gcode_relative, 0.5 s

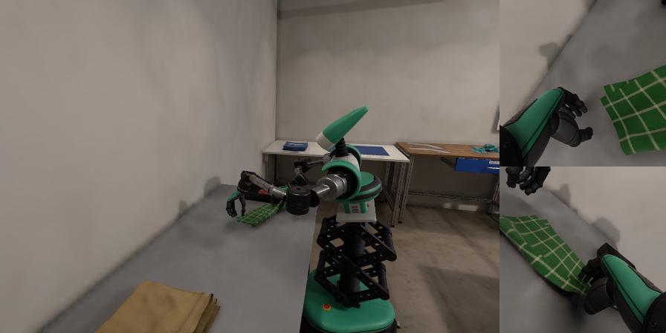R 417 69 36, 18 0 -98, 98 -2 18, 32, tips 15 23 124, 21 71 125, 4 71 125, -13 71 122, -27 73 109. L 550 322 71, -22 14 -97, -97 6 23, 30, tips 15 -24 125, 21 -70 126, 4 -69 125, -13 -70 122, -27 -72 110. Base. Camera 23 1377 681, 38 -88 -29, -92 -40 -1

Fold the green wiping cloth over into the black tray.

T1 G91 G1 X-9.5 Y2.0 Z20.0 A0.0 B0.0 C0.0 S32.6
T2 G91 G1 X-5.0 Y25.1 Z19.8
